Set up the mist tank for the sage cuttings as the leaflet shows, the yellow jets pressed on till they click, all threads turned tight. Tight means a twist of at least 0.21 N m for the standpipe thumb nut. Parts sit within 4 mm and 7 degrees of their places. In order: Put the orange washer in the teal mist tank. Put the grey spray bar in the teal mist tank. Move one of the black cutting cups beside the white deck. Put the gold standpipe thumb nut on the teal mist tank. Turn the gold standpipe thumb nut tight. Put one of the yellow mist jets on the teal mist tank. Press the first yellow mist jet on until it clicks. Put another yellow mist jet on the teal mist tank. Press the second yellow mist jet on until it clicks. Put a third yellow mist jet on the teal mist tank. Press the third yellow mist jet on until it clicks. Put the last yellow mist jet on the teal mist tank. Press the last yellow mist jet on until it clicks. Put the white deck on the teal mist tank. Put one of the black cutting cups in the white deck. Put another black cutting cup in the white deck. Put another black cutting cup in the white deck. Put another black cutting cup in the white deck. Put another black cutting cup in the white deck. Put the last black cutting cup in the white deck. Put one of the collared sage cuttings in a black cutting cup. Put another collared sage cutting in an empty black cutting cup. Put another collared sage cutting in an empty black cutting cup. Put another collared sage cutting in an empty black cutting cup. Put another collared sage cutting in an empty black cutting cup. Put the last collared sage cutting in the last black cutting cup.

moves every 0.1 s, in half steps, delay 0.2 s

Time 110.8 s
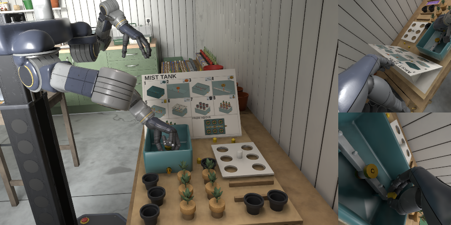C522 R493621460503591458600500507010t515534624i524559625m507560625r490540562l478539556e466543407 L460548558500600500409500541096t515512623i521394624m504394625r487393622l472396602e407537630

Rt501508498i499496499m499496499r500501499l501501499
R498498499t502513496i498494498m499494498r500501498l501501498
R498490499t502515495i498493498m500493497r500500497l501501498
R498482499r500500497l500500498e502482501
R498486499t501513496l500500498e502484501
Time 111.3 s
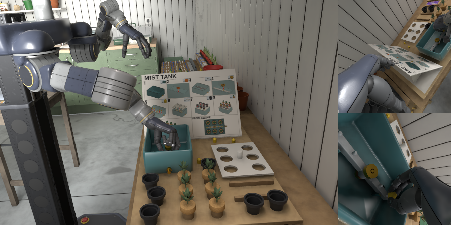C522 R493620460503591458600500507008t515536624i524559625m506559625r490541561l479540555e466543407 L460548558500600500409500541096t515512623i521394624m504394625r487393622l472396602e407537630

Rr499501498l500500498e500496500
Rl500501498
hold
Rr500501499l500501499
hold
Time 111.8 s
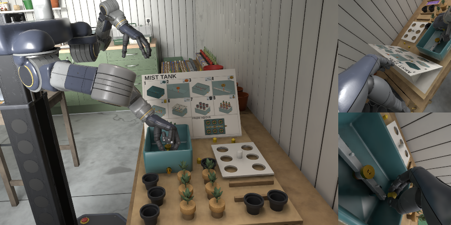C522 R493618460503591458600500507008t516536624i523559625m507559625r490542557l478541551e466541406 L461548558500600500409500541096t515512623i521394624m504394625r487393622l472396602e407537630

hold
R497504500499500502500
R494508501
R494512501
R496512499
R498512499
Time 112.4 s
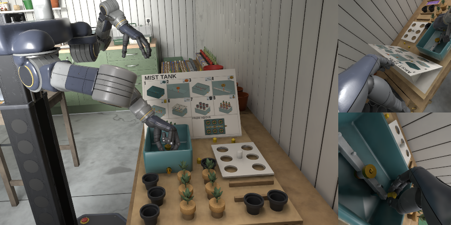C522 R492619460503590457600501507008t516536624i523559625m507559625r490542557l478542551e466542407 L461548558500600500409500541096t515512623i521394624m504394625r487393622l472396602e407537630

R498510499
hold
hold
hold
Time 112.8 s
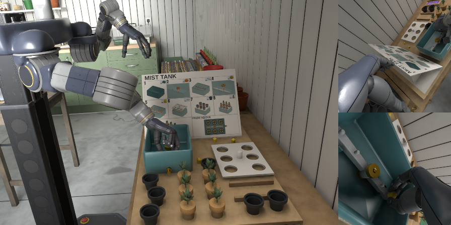C522 R492622460503590457600500507008t516536624i523559626m507559625r490542557l478542551e466543407 L461548558500600500409500541096t515512623i521394624m504394625r487393622l472396602e407537630

R496500499t500509497i499494498m499495498r500501499
R497502500t500503499i500498499m500498499
Rt500499500i500501500m500501500r500499500
Rt500498500i500502500m501502500r500499501
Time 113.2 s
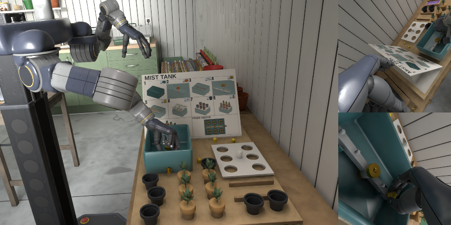C522 R492622460503590457600500507008t516536624i524559626m506559625r490543556l478542551e466544407 L461548558500600500409500541096t515512623i521394624m504394625r487393622l472396602e407537630

Rt500497500i500503500m500503500
R498496499t500496500i500504500m500504500
R500478497t500495500i500505500m500504500r500499502l500499504
R503460497503500500500i500503500r500499506l500499503
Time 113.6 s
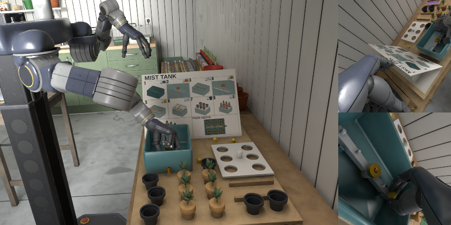C522 R492622460503590457600501507014t515533624i524562625m507563625r490542557l478542551e466544408 L460548558500600500409500541096t515512623i521394624m504394625r487393622l472396602e407537630

R507462498516500500500i500501500m499500500r500499506l501498506
R509474495530500501500r500500503e455478444
R512482492536500503500m500499500r500500502l500500503
R515484491539500503500r500500502l500500502
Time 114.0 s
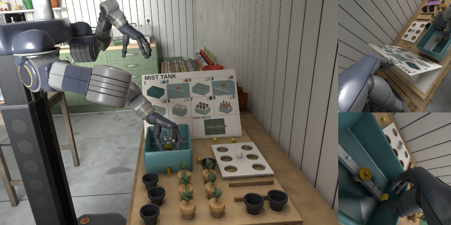C522 R493616460502594465600500507021t515529624i524565626m506565625r490541563l479540556e463541403 L461548558500600500409500541096t515512623i521394624m504394625r487393622l472396602e407537630

R513490493539500503500
R512496494536500503500r500500502
R508504496523500500500l500500501
R504512498508500499500
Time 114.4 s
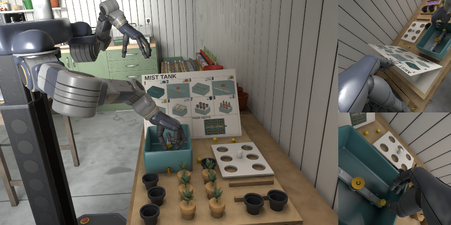C522 R496613460500600493600501507021t515529624i524565626m507565625r490541565l479539559e449539390 L460548558500600500409500541096t515512623i521394624m504394625r487393622l472396602e407537630

hold
R500502500
hold
hold
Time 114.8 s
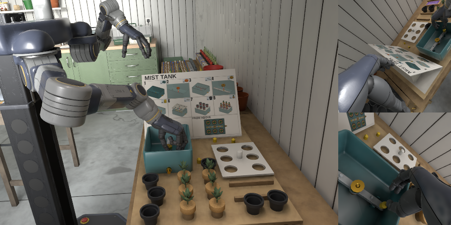C522 R498615460500600500600501507021t515529624i524565626m507565625r490541566l478539560e444542386 L461548558500600500409500541096t515512623i521394624m504394625r487393622l472396602e407537630

R497510497
R497520497e502508501
R498524496
R501524496
R501532493
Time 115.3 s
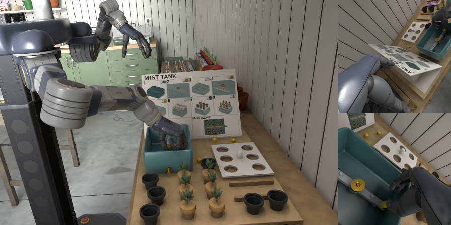C522 R498617459500600500600500507021t515529624i524565626m507565625r490541566l478539560e444543386 L460548558500600500409500541096t515512623i521394624m504394625r487393622l472396602e407537630

R502538491t499499501
R502544488
R503548487
Rt500498502
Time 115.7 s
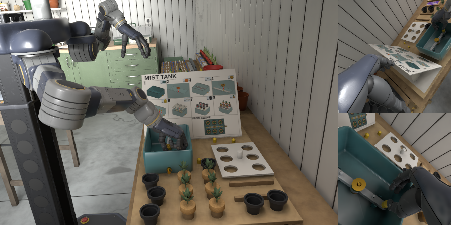C522 R498618460500600500600500508021t515530623i524565626m507565625r490541566l478539560e444544386 L459548559500600500409500541096t515512623i521394624m504394625r487393622l472396602e407537630

hold
Rt500497503
Rt500496503
R505504497500500500500t500494503i500501500m500502500 L508502496
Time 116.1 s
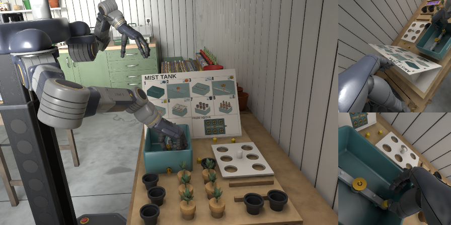C522 R497618460499600501600501508020t515531623i524565626m507565625r490541566l478539560e444544386 L459548559500600500409500541096t515512623i521394624m504394625r487393622l472396602e407537630

Rt500493503
R506508499
Rt501501500
Rt501502499
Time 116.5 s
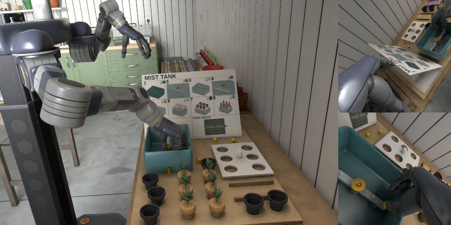C522 R499618460497600501600502509027t514524626i524566626m507566625r490541566l478539560e444544386 L461549558500600500409500541096t515512623i521394624m504394625r487393622l472396602e407537630

Rt501505499i500499500m500498500
R500500497
R500494497500500500500t501505499
R496492499493500499500t501505499i500499500
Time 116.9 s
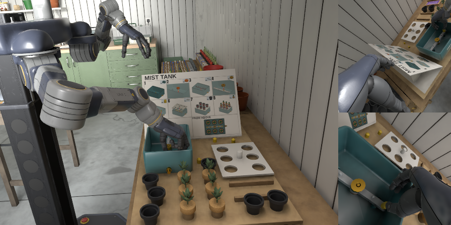C522 R498618460498600501600502509027t515525625i524566626m507566625r490541566l478539560e444544386 L460548558500600500409500540096t515512623i521394624m504394625r487393622l472396602e407537630

R489494504483500496500t500505499e532486521
R485498506474500494500t500501500e546490532
R483500505470500496500t499499500e551494539
R483502505470500496500e552498544
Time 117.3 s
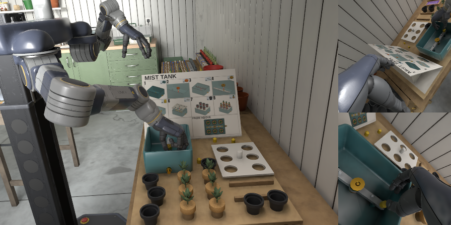C522 R498617459499600495600502508020t516530624i524565626m507565625r490541566l478539560e447542388 L461549558500600500409500541096t515512623i521394624m504394625r487393622l472396602e407537630

R483502505468500495500e554500551
R483502505470500496500e551500554
R485502503473500496500
R488510503480500497500
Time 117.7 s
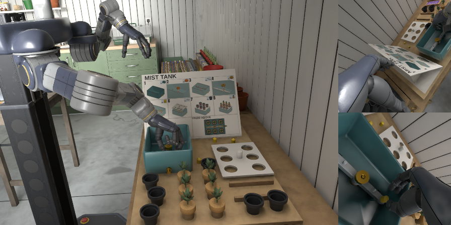C522 R494617460502596472600500508021t515529624i524565626m507565625r490541566l478539560e458542398 L460548558500600500409500541096t515512623i521394624m504394625r487393622l472396602e407537630

R493524499
R498528499
R498522499
R498512499
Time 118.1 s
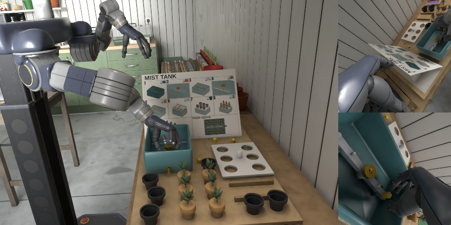C522 R492620460504591458600499508021t515529624i524565626m507565625r490541566l478539560e465544406 L460549559500600500409500541096t515512623i521394624m504394625r487393622l472396602e407537630

hold
hold
R498500499t500505500i500494500m500495500
hold
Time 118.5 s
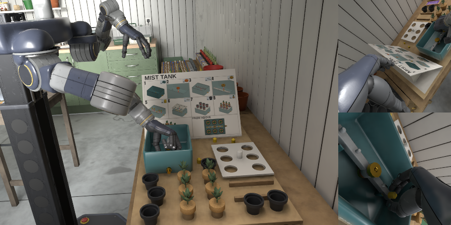C522 R492623460504591458600499508021t515529624i524565626m507565625r490541566l478539560e465546406 L460549558500600500409500541096t515512623i521394624m504394625r487393622l472396602e407537630

Rt500505500i500494500m500495500
Rt500505500i500500499m500495500
R496500499t500503500m500495500
Rt500502499i499495499m500499499
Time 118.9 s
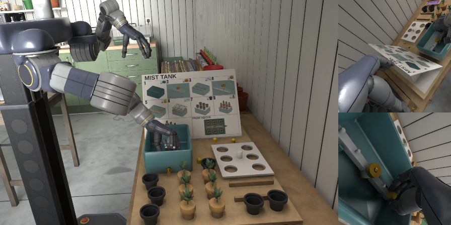C522 R493623460504591458600499508012t515533625i524561626m507560625r490541566l478539560e465546406 L460549558500600500409500541096t515512623i521394624m504394625r487393622l472396602e407537630

Rt500503498i499493499m499499498r500500499l501500498
R497494500r500500497
R497488500i499495499m500498499l500500497
Rr500500498
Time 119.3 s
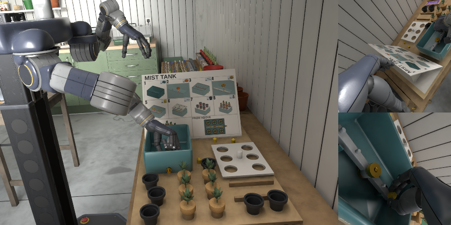C522 R493623460504591458600499508011t515534624i524561626m506559625r490541565l479539559e465546406 L460549558500600500409500541096t515512623i521394624m504394625r487393622l472396602e407537630

R498494499r500500498
hold
hold
Rt500502500i500497499
Rt500501500i500499500m500499500
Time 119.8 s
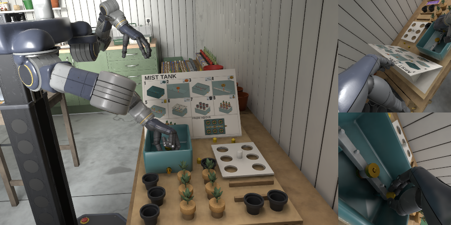C522 R493622460504591458600499508011t515534624i524560626m507560625r490540562l478539556e465545406 L460549558500600500409500541096t515512623i521394624m504394625r487393622l472396602e407537630

Rt500499500i500501500m500501500
Rt500498500i499503500m500503500
Rt500496500i499504500m500504500
Ri500504500m500504500
Rt500498500i500504500r500500502l500500501
Ri500502499l500500502
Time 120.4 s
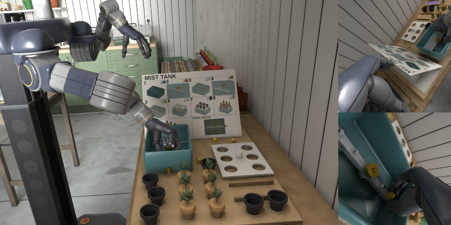C522 R492621460504591458600499508018t515531624i523564626m507563626r490540562l478539556e465545406 L460549558500600500409500541096t515512623i521394624m504394625r487393622l472396602e407537630

Rt500499500i500500499r500500502
Rr500500502l501500502
R497494500i500499500r500500502
R497474500r500500502e503476500
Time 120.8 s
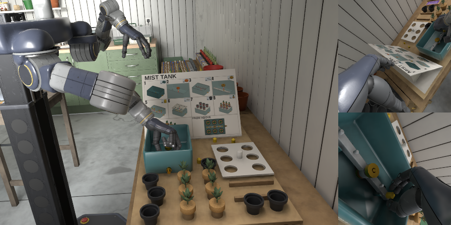C522 R493621460504591458600499508021t515530624i524566625m507565625r490540564l478539558e465545406 L460549558500600500409500541096t515512623i521394624m504394625r487393622l472396602e407537630

R503450503t500498500i500501500m500502500
R516430515502500501500
R532424531506500502500t500498500
R551446549514500501500i500501500e510482516
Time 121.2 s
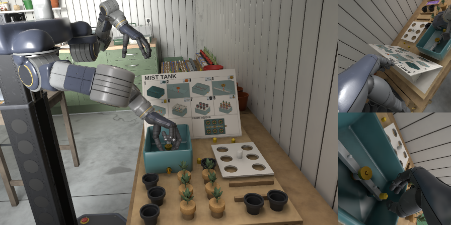C522 R493614461504591458600499508023t515528624i524566625m507566625r490540566l479539559e465541406 L460549558500600500409500541096t515512623i521394624m504394625r487393622l472396602e407537630

R566474561520500501500e517500529
R574494567520500501500e521514532
R574506567520500501500e523524539
R573508569520500501500e523524544
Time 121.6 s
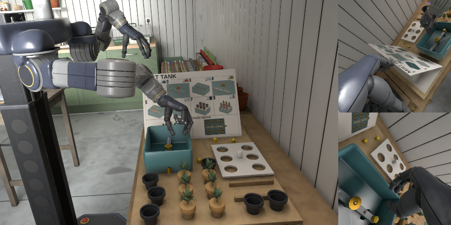C522 R506604473503595469600500508025t515527624i524567625m507567625r490540566l479539559e467537409 L460549558500600500409500540096t515512623i521394624m504394625r487393622l472396602e407537630

R574508567520500501500e522522546 L497498497
R574508567520500501500
R573510566520500501500
R571518565523500500500
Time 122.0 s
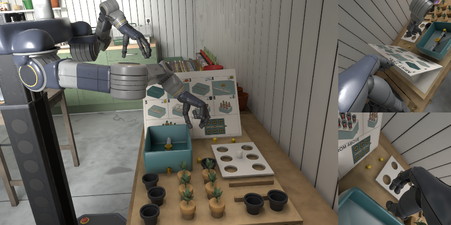C522 R523606488501598483600500508025t515527624i524567625m507567625r490540566l479539559e473542419 L460549558500600500409500540096t515512623i521394624m504394625r487393622l472396602e407537630

R566530561521500499500e513532554
R551552546514500498500e508534550
R531566528e501536537
R512552510503500500500
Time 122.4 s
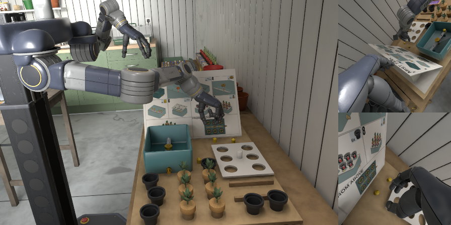C522 R538611503500600498600501508025t515527624i524567625m507567625r490540566l479539559e476548430 L461549558500600500409500541096t515512623i521394624m504394625r487393622l472396602e407537630

R502528501
R500510497
hold
R497500497
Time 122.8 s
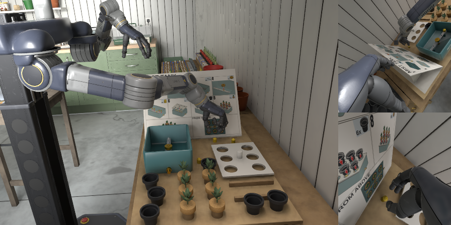C522 R541621506499600499600501508025t515527624i524567625m507567625r490540566l479539559e476554436 L460549558500600500409500541096t515512623i521394624m504394625r487393622l472396602e407537630

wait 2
R497500497
R498512496501500498500
R501528496
R501538496501500498500
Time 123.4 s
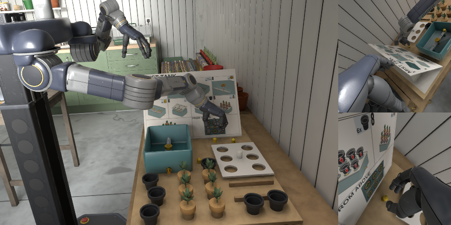C522 R541621506499600499600501508025t515527624i524567625m507567625r490540566l479539559e476554436 L460549558500600500409500541096t515512623i521394624m504394625r487393622l472396602e407537630

R500540497t500504500i500496500m500495500
R498530499t500505500i500495500
R498516499i500495500m500494500
R498504499t500504500i500495500m500494500
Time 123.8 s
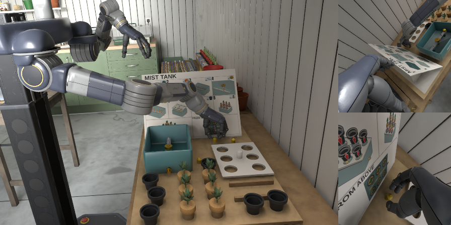C522 R542629505500600500600500508024t515528624i524566625m507566626r490540566l479539559e475559437 L460549558500600500409500541096t515512623i521394624m504394625r487393622l472396602e407537630

Rt500504500i500495500m500494500e502494501
Rt500504500i500494500m500494500
Rt500499500i500494500m500499499
Rt500504499i499498499m499497498
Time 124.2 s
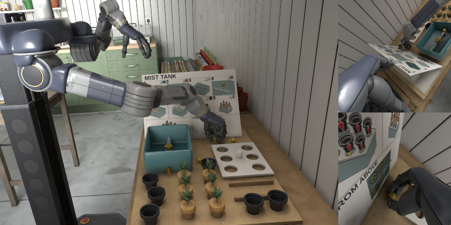C522 R541631506500600500600500508012t515533624i524559626m507558626r490540566l479539559e475560437 L460549558500600500409500541096t515512623i521394624m504394625r487393622l472396602e407537630

Rt501511497i499497498m499495497r500500498l500500499
R497496497t501513496r500500497l500500497
R495478496i499496498
R491454495i499494498m500495498r500500497l501500497
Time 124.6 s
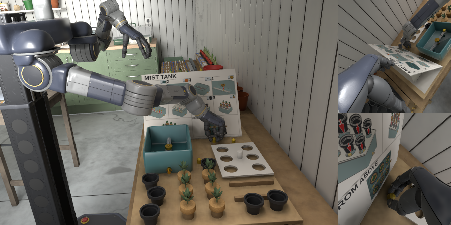C522 R542631506500600500600500508010t515533625i524557626m506556625r490540566l479539559e475559437 L460549558500600500409500541096t515512623i521394624m504394625r487393622l472396602e407537630

R476430491r500500497
R458418485l501501498e500458459
R435428479r500500497l500500498e494460449
R417444472t501512497i498493498m500494498l500500498e488468444
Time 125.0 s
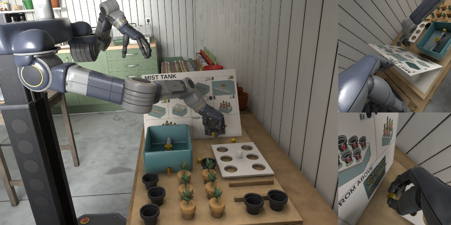C522 R539622505501600500600499508008t515534624i524558625m506557625r490540562l479539555e476556433 L461549558500600500409500541096t515512623i521394624m504394625r487393622l472396602e407537630

R409458470t501513496m500493497r500501497l500500498
R405464468t501514495i498492497l500501498
R404468469m499493497e481486454
R404474469r499501499l500501499e481484459
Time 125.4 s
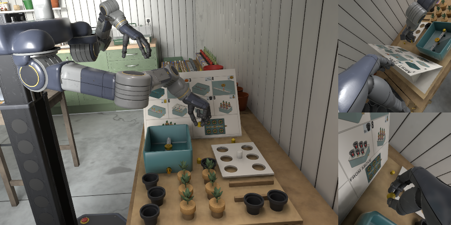C522 R525610500501600500600499508008t515534624i524558626m507556625r491540559l479540553e473548422 L460549558500600500409500541096t515512623i521394624m504394625r487393622l472396602e407537630

R404494469r499501499l500501499e480498464
R411520470e479516468
R437550480e485528483
R465568490t500512497i499494498m500495498r500501499e489538494
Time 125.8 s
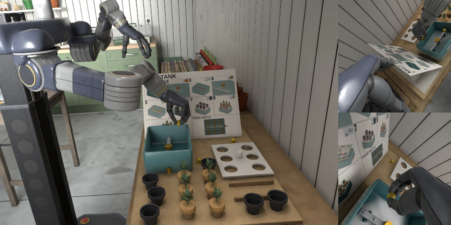C522 R502604493501600500600499508008t515534624i524557625m506556625r490542557l479541551e469546412 L460549558500600500409500541096t515512623i521394624m504394625r487393622l472396602e407537630

R485556496t500510497i499495498m500496498e494530501
R494530498
R497510500
R498502499t500510497
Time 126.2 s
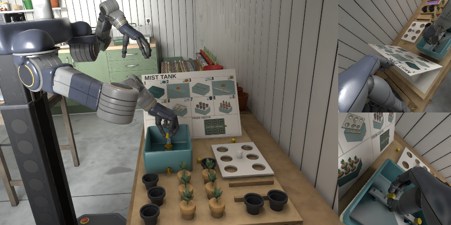C522 R493616490501600500600499508008t515534624i524557625m506556625r490542556l478542551e466553410 L460549558500600500409500541096t515512623i521394624m504394625r487393622l472396602e407537630

hold
hold
R501502498
R501506498
